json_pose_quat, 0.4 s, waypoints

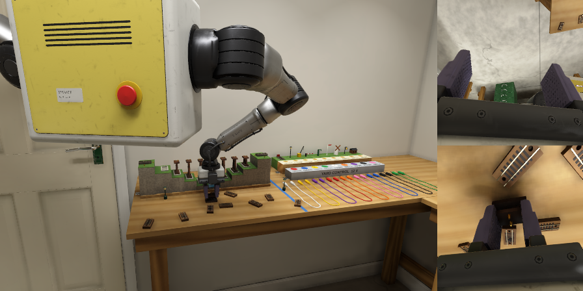R 401 -107 34, 0 0 -100, 34 -94 0, 29. L 302 410 602, 0 0 -100, 0 -100 0, 94. Base. Camera -502 -285 444, 96 16 -24, 16 -99 0
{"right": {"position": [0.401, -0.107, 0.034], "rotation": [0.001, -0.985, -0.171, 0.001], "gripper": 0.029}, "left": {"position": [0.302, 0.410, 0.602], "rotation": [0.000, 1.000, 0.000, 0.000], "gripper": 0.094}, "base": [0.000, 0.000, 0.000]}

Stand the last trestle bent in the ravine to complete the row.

{"right": {"position": [0.402, -0.094, 0.088], "rotation": [0.000, -0.992, -0.128, 0.000], "gripper": 0.000}}
